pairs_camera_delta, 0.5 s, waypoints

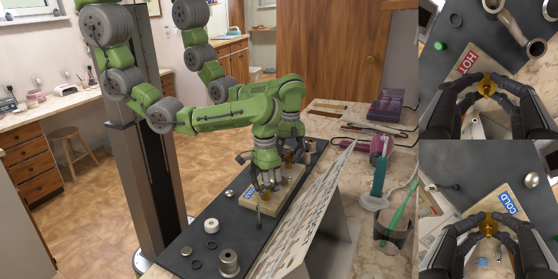R 170 148 839, 10 89 44, -37 -38 85, 8, tips 19 -11 146, 18 13 145, -18 12 146, -18 -11 146. L 285 65 982, 10 90 43, 99 -11 -1, 10, tips 19 10 145, 18 -16 145, -18 -14 145, -18 8 146. Base. Camera 593, -10 -90 -43

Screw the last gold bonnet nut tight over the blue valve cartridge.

R: position x=-1 y=-1 z=+0 rotation rx=+5.4 ry=+47.6 rz=+23.3 grip=-8 thumb thumb_x=-1 thumb_y=+11 thumb_z=-5 index index_x=+0 index_y=-18 index_z=-9 middle middle_x=+0 middle_y=-19 middle_z=-9 ring ring_x=+0 ring_y=+19 ring_z=-10 | L: position x=-2 y=-1 z=+2 rotation rx=+6.0 ry=+50.0 rz=+23.9 grip=-10 thumb thumb_x=-1 thumb_y=-9 thumb_z=-4 index index_x=+0 index_y=+16 index_z=-7 middle middle_x=+0 middle_y=+16 middle_z=-7 ring ring_x=+0 ring_y=-18 ring_z=-9 | base forward=+0 left=+0 turn_left=+0.0
